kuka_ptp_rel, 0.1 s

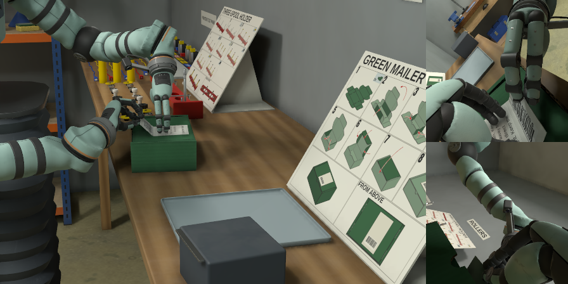R joints -11 16 -28 107 -61 34 31, 351 -22 92, 73 57 -37, 0 54 84, 0, tips 12 35 104, 17 45 106, 3 46 105. L joints 43 24 -47 95 89 -80 -8, 402 -24 79, 0 -3 -100, -3 100 -3, 30, tips 13 -18 105, 18 -60 106, 4 -61 105. Torso joints 349. Base. Camera 284 -1376 446, 16 94 -29, 99 -17 0

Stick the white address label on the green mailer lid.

R: PTP_REL {A1 -0.14, A2 -0.02, A3 -0.20, A4 0.24, A5 -0.09, A6 -0.25, A7 0.08}
R: GRIP(11.2)
R: SET_thumb({thumb_x 0.0, thumb_y -6.9, thumb_z 0.0})
R: SET_index({index_x -0.5, index_y 5.9, index_z 0.2})
R: SET_middle({middle_x 1.0, middle_y 5.2, middle_z 0.0})
L: GRIP(30.2)
